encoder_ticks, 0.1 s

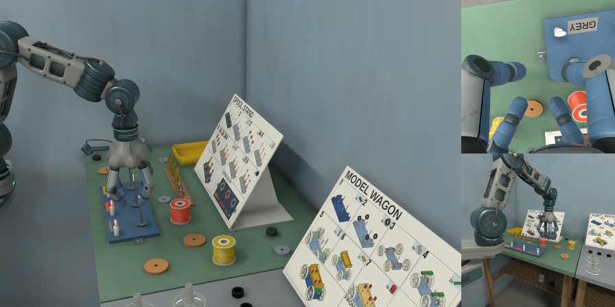R joints 38 -31 14 107 -1 58 -56, 550 -148 945, 0 1 -100, 65 76 1, 47, tips 0 -33 158, 33 0 157, 0 33 158, -33 0 157. Torso joints 569. Base. Camera 698 -1315 1544, 8 92 -39, 100 -9 0
2486,1699,2211,3269,2035,2712,1406,47,0,-33,158,33,0,157,0,33,158,-33,0,157,569,0,0,2048

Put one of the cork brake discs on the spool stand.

2511,1742,2329,3158,2047,2700,1276,47,0,-33,157,34,0,157,0,33,157,-33,0,157,569,0,0,2048
